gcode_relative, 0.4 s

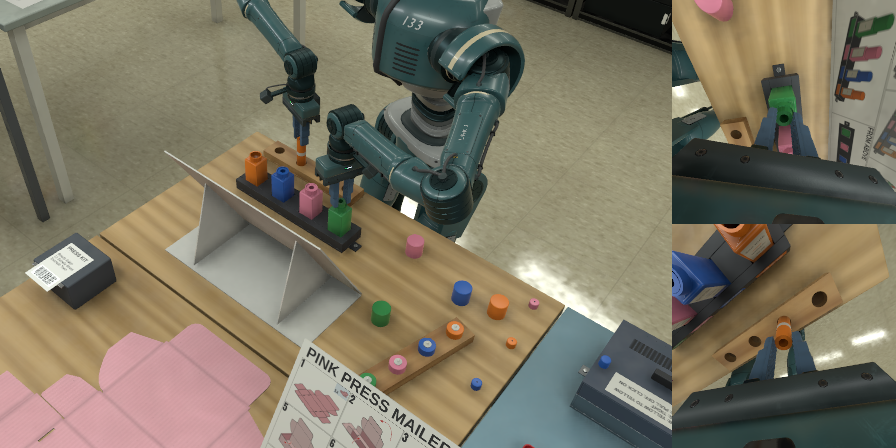R 286 -119 956, 0 1 -100, 0 -100 -1, 24. L 318 139 972, 1 2 -100, 100 0 1, 21. Base. Camera 934 1147 2050, -37 -61 -70, -88 48 4

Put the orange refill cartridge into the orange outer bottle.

T1 G91 G1 X0.2 Y-0.3 Z6.3 A0.0 B0.0 C0.0 S0.4
T2 G91 G1 X0.1 Y-0.2 Z-2.1 A0.0 B0.0 C0.0 S0.0
